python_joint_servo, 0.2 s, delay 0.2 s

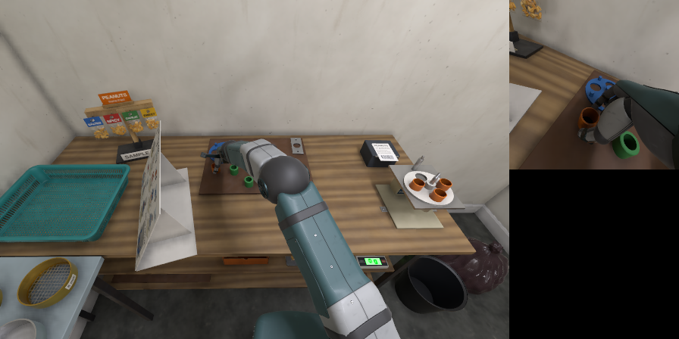R joints -36 59 66 13 34, 661 474 41, -6 37 -93, 99 16 0, 28, tips 16 17 124, 15 77 126, 6 43 74. Torso joints 536. Base. Camera 19 188 729, 68 12 -72, 18 -98 0
arm.servo_j([-0.626, 1.032, 1.146, 0.230, 0.592])
arm.gripper.move(0.028)
arm.move_thumb(0.016, 0.017, 0.124)
arm.move_index(0.015, 0.077, 0.126)
arm.move_middle(0.006, 0.043, 0.074)
torso.move(0.536)
base.move(0.000, 0.000, 0.000)

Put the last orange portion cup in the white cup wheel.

arm.servo_j([-0.627, 1.035, 1.145, 0.227, 0.593])
arm.gripper.move(0.015)
arm.move_thumb(0.015, 0.028, 0.124)
arm.move_index(0.015, 0.070, 0.126)
